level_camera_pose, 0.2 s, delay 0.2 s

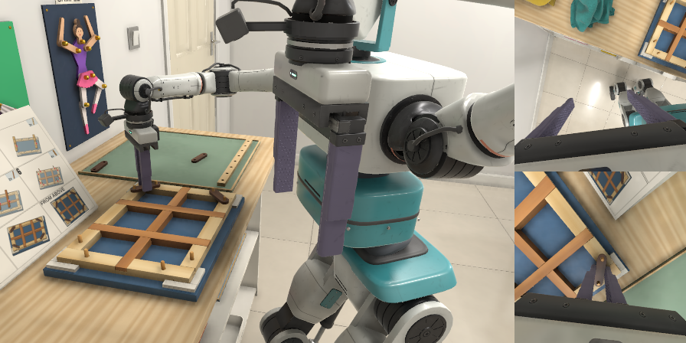R -286 485 967, 0 100 0, -53 0 85, 21. L 60 224 396, 0 100 0, -28 0 96, 128. Base. Camera 537, 1 41 91, 100 -3 0
R428621492500600500447500585021 L515556349500600500472500596128 B500500500

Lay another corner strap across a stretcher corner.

R428622492500600500447500585036
